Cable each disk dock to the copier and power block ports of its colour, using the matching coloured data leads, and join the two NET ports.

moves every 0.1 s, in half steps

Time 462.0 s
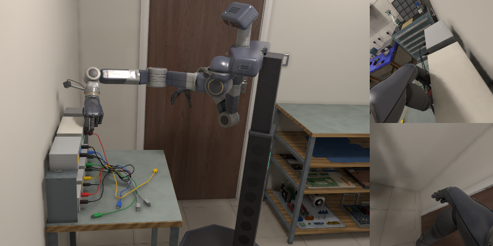C522 R507683780500600500404500529096t515488623i521606624m504606625r487607622l472604602e575686742 L410663606489599496463500593010t513464624i523439625m505439626r489457556l478459551e476616670

L500498500t504488496i499505498m501508496
Lt503491498i499504499m501507497
L504498500t503493498i500503499m500506497
L507498498t502495499i500502500m500506498l501501501
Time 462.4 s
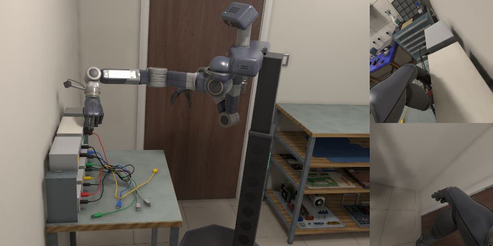C522 R506683780500600500404500529096t515488623i521606624m504606625r487607622l472604602e575686742 L410663606488599496463500593012t514466624i524438625m506439625r489457556l478458551e476616671

L511498498t502495499m500505498r500500501
L518498498t501496499r500501502l501501502e506494513
L520498499i500501500m500503499r500501503l501501502
L518496498t500496499l501501502
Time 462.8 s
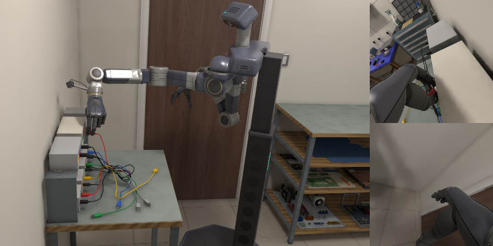C522 R506683780500600500404500529096t515488623i521606624m504606625r487607622l472604602e575686742 L413662606488599496463500593013t515467625i524438626m506439626r490458558l479459553e477616673

L513498500r500501502l500501502
Lt500497499r500501502
Lm500502499l500500502
Lr500500502
Lt500494498i500502499m500503498
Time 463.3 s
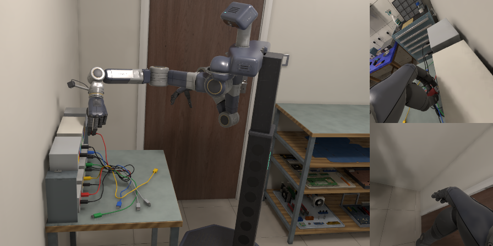C522 R506683780500600500404500529096t515488623i521606624m504606625r487607622l472604602e575686742 L414662606489599496463500593014t515467624i524438626m506439626r490459561l478460555e478616674

Lt500486496i499506498m500507497
L503498499t502477491i498511496m499512494r500500499l501500499
L499498497t503473489i498513496m499514494r500499497l501499498
L496498499i498513495m499514493
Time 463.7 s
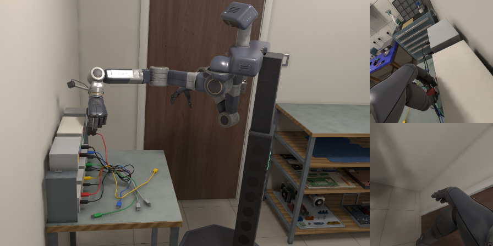C522 R506683780500600500404500529096t515488623i521606624m504606625r487607622l472604602e575686742 L414662606489599496463500593011t514465624i524439625m506439625r490459560l479460555e478616674

L494498500r500499497l500499498
L494500500t503474489r500499497l500500498
L494500500i498511496l500499498
L493500502
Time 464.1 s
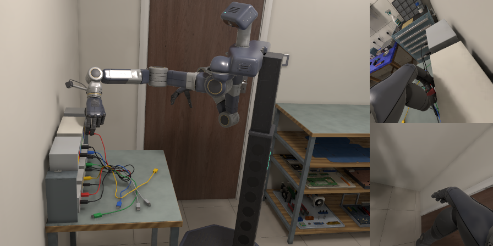C522 R506683780500600500404500529096t515488623i521606624m504606625r487607622l472604602e575686742 L412663606489599496463500593010t514465624i524440625m506440625r490457557l478459552e477616672

L493500502
L495500502
L496500500
L496500500
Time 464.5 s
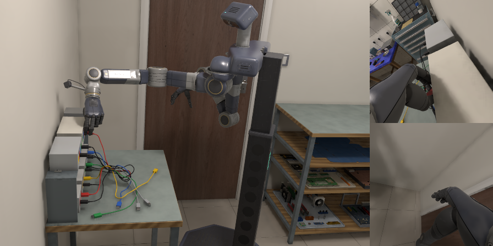C522 R507683780500600500404500529096t515488623i521606624m504606625r487607622l472604602e575686742 L410663606489599496463500593010t513465624i524440625m506439625r490457556l478458551e476616671

L496500499
L494498498
hold
L496498500
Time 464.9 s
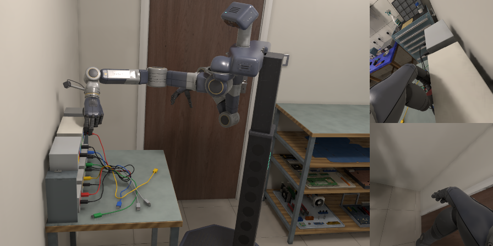C522 R507683780500600500404500529096t515488623i521606624m504606625r487607622l472604602e575686742 L410663606489599496463500593010t512465624i524440625m506439625r490457556l478458551e476616670

hold
hold
L500498500t505476490l500500499
L502498501500502500500
L510500502501504498500t505477491i498510496m499514494
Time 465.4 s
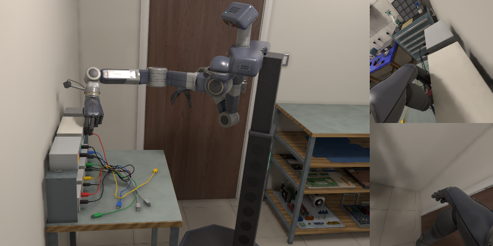C522 R506683780500600500404500529096t515488623i521606624m504606625r487607622l472604602e575686742 L410663606489599496463500593010t513465624i524440625m506439625r490457556l478458551e476616670

L520500503501508498500
L531500507501510496500t504478491
L537500509501510496500m500513494
L538500507501512496500e519496535
